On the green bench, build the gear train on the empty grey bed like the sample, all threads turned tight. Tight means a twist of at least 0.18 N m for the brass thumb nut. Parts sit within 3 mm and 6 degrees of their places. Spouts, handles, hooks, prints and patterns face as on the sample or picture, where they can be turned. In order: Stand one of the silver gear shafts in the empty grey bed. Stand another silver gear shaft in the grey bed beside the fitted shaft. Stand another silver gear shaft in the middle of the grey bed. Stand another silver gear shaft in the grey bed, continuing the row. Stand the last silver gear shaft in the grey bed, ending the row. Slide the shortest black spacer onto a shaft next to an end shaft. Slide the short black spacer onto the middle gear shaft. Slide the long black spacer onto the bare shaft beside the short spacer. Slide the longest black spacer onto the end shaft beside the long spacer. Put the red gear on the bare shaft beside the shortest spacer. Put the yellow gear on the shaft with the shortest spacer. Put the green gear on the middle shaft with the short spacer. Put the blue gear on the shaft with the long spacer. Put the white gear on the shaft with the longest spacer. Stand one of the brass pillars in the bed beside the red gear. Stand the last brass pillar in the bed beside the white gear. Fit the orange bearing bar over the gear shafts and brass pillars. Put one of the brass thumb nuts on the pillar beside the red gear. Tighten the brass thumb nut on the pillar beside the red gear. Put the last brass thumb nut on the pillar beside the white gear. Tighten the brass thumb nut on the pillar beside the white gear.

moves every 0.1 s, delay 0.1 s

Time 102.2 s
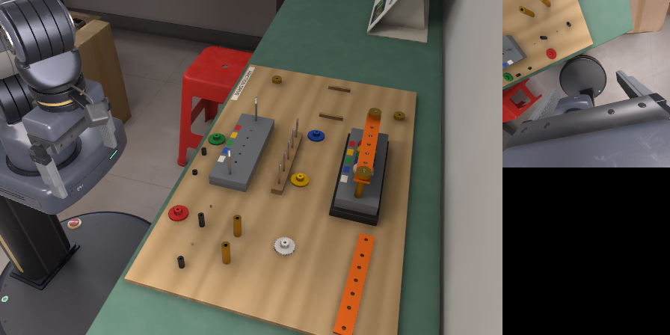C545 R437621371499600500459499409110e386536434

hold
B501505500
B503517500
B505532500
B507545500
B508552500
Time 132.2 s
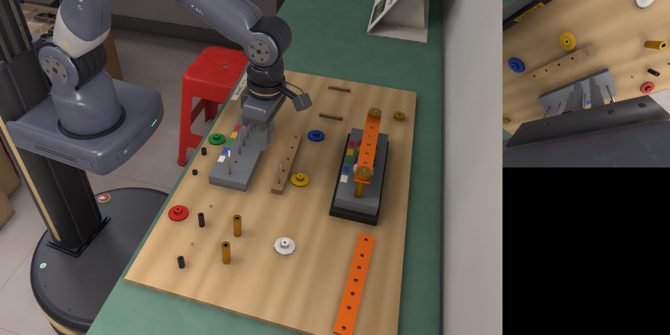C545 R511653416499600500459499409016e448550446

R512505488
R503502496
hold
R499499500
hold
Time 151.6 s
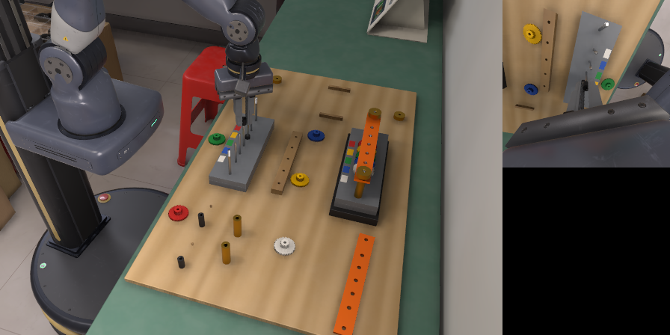C545 R497653439499600499404499473011e434542458

R499513500
R499519500
R499524500
R499525500
R500521499
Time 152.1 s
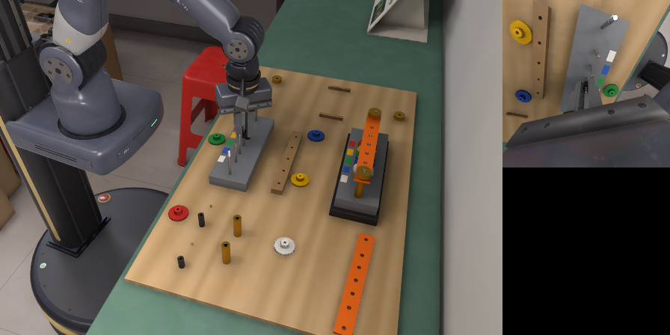C545 R497664439499600499404499473011e440545456

R500514499
R499507500
hold
R499500500
hold
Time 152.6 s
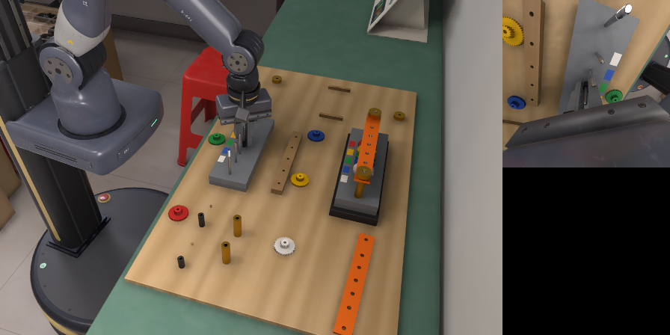C545 R497668439499600499404499473011e443546455

R499500500500500500510
R499500500500500500509
hold
hold
R500497500
R500485500
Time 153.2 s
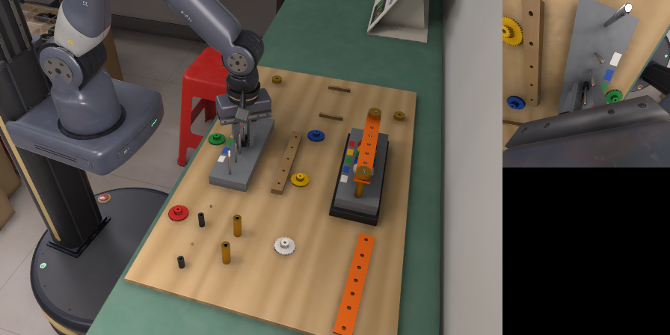C545 R497668439499600499404499473020e443546455

R499472499
R498464498500500500503
R497462494
R492471481
R488481466
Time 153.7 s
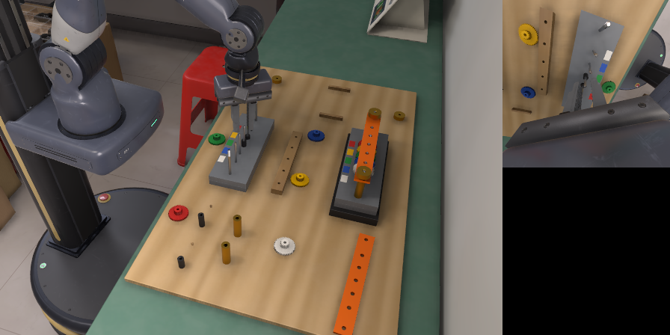C545 R496652437499600499404499472020e432541457

R484489457500500500503
R482492452500500500503
R482497451
R482502451
R483509452
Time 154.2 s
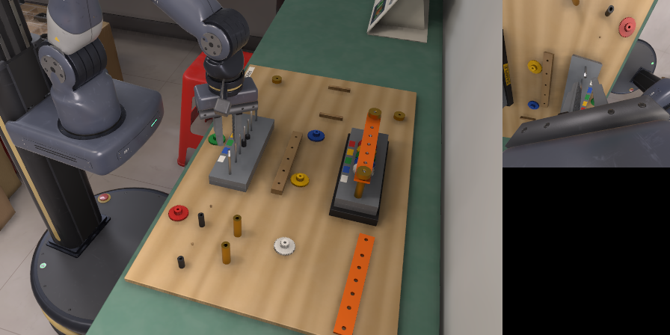C545 R487648413499600500404499473023e429541450

R483515453
R483517453
R484517454
R483518453
R483518454
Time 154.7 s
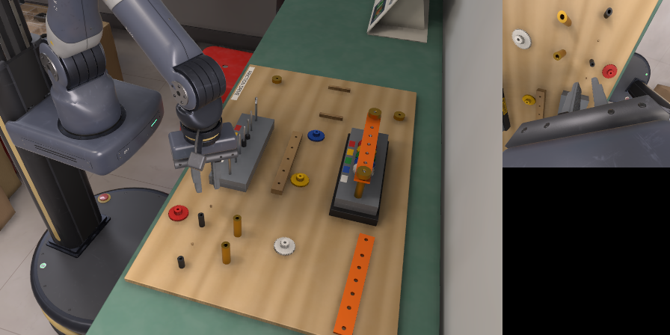C545 R478656387499600500404499473023e432547435

R483517454
R484517455
R486515463
R490512474
R494506486
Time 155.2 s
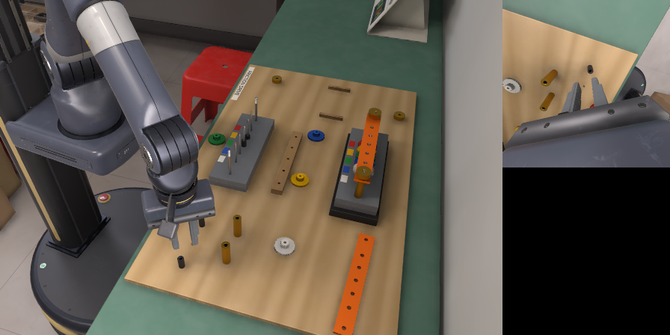C545 R470665365499600500404499473023e433555420

hold
hold
hold
R500500501
hold
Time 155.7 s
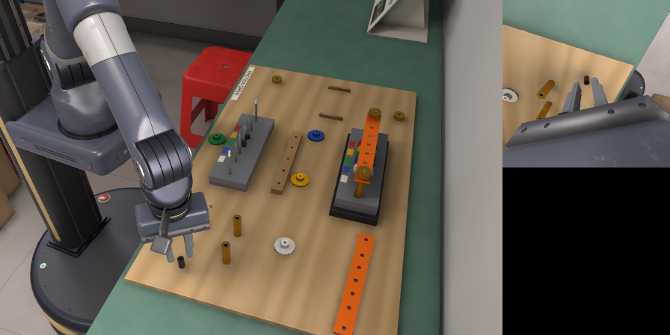C545 R469667362499600500404499473023e433556419

hold
hold
R500499501
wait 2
R499500501
R499504501
R499511502
R499514502
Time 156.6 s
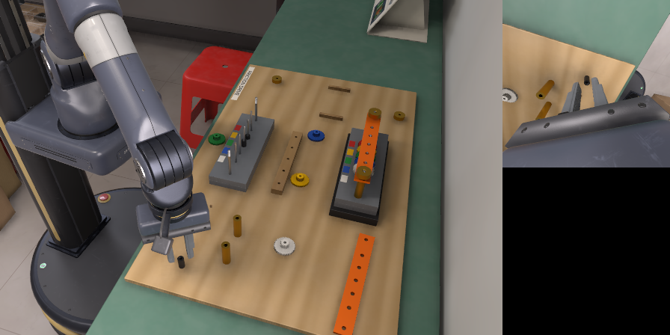C545 R469669363499600500404499473023e434556419

R499513501
R499509500
hold
hold
R500499501500500500477
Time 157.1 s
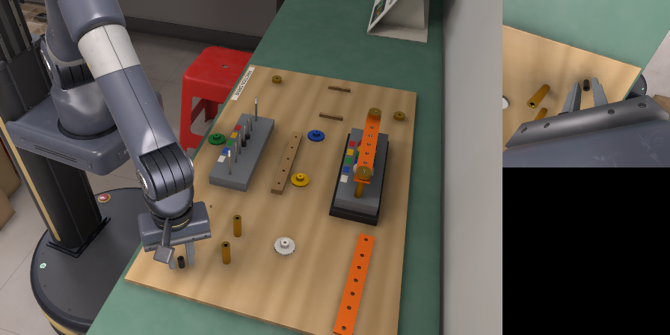C545 R469673363499600500404499473023e435558417

hold
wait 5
R499499500
hold
hold
hold
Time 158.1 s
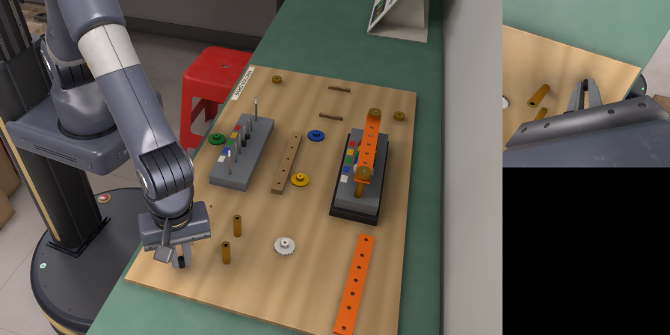C545 R468673363499600500404499473011e435558417

R500486500
R500473502
R503468512
R508471524
R513473537
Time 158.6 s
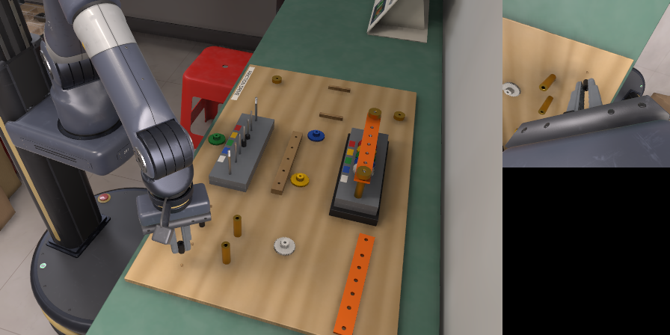C545 R470661368499600500404499473011e432552425

R515476545
R517478547
R517479548
R517479549
R517480548
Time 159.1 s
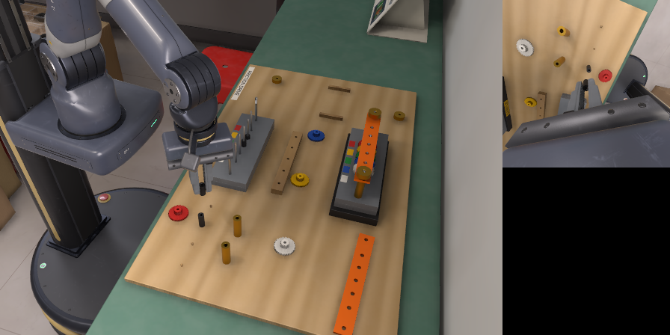C545 R480648393499600499404499473011e429543443

R517480548
R517481549
R518487550
R518496549
R517505547
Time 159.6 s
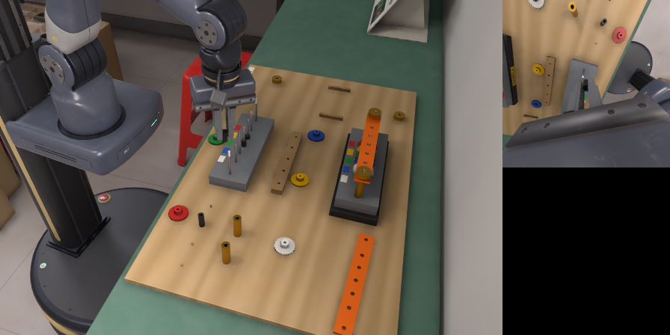C545 R490641420499600499404499473011e426540455

R515511542
R510517527
R505520512
R501513503
R499504500
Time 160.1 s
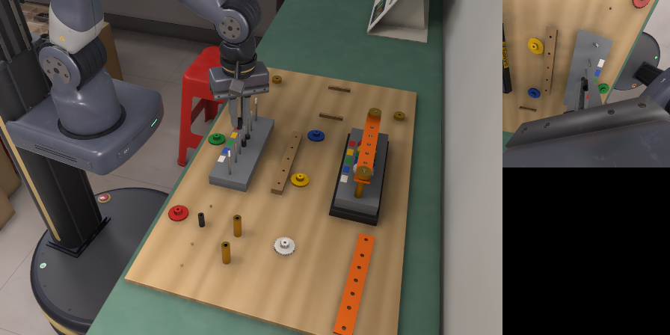C545 R495649432499600500404499473011e431541457

R499500500
hold
hold
R500503499
R499507499
R499508500
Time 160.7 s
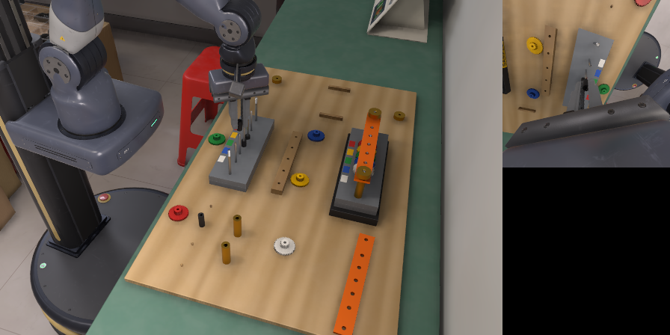C545 R495651432499600500404499473011e431541457

R499509500
R500514500
R500519499
R499523500
R499525500
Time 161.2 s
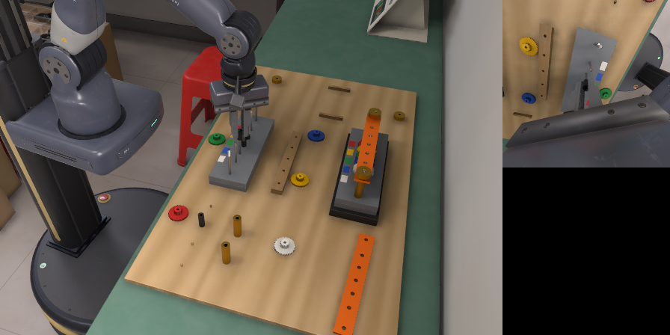C545 R495659432499600500404499473011e437543455

R499521500
R499515500
R499507500
hold
hold
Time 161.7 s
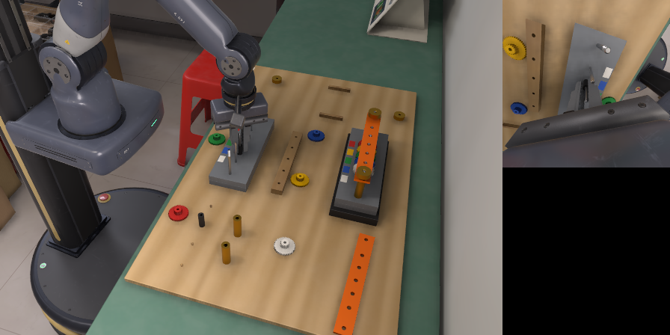C545 R495666432499600500404499472011e441545453

hold
hold
R500500500500500500510
R500500500500500500509
hold
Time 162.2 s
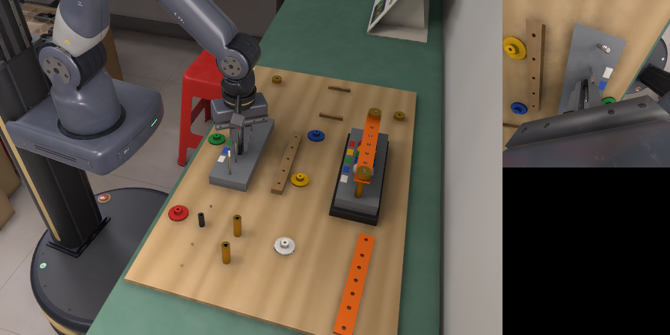C545 R495666433499600499404499472019e441545453

hold
R499493499
R499479499
R499468498
R497464495500500500503
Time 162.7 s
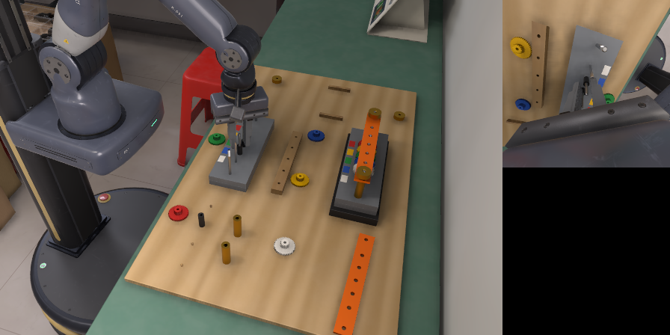C545 R495657432499600499404499472020e436543455

R493468485
R487476469
R483486457
R481497453
R481507453
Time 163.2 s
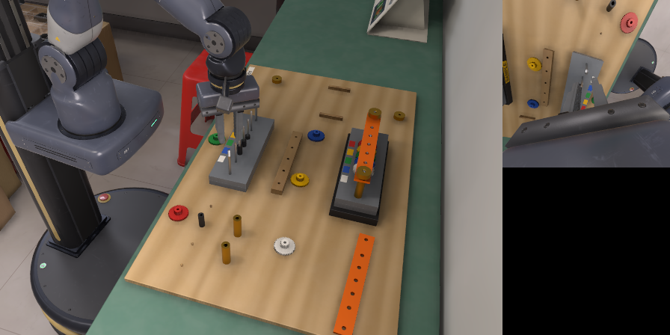C545 R487649412499600500404499473023e429541451

R482517455
R483525457
R484528457
R485526460
R488521469
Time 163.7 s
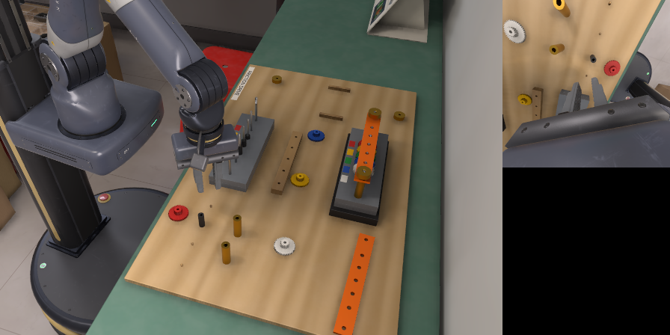C545 R479660392499600500404499472023e433547437

R491515480
R496507492499500499500
hold
hold
hold
